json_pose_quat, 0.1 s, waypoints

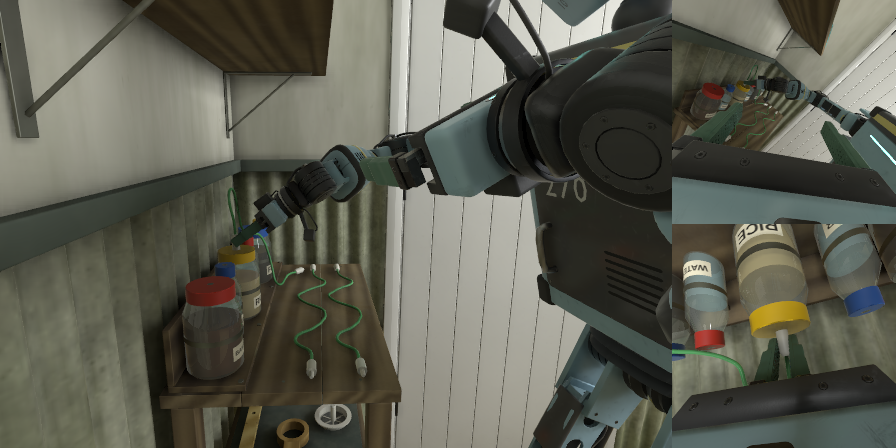R 634 -347 185, 80 -11 -59, 15 99 1, 14. L 410 144 398, 18 -98 -7, -88 -19 43, 110. Base. Camera 548 502 399, -15 -97 -21, -99 15 0
{"right": {"position": [0.634, -0.347, 0.185], "rotation": [0.451, 0.068, 0.889, -0.029], "gripper": 0.014}, "left": {"position": [0.410, 0.144, 0.398], "rotation": [0.542, 0.651, -0.333, 0.414], "gripper": 0.110}, "base": [0.000, 0.000, 0.000]}

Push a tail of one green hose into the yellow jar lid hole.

{"right": {"position": [0.634, -0.347, 0.188], "rotation": [0.455, 0.067, 0.887, -0.029], "gripper": 0.038}, "left": {"position": [0.410, 0.145, 0.397], "rotation": [0.542, 0.651, -0.333, 0.413]}}
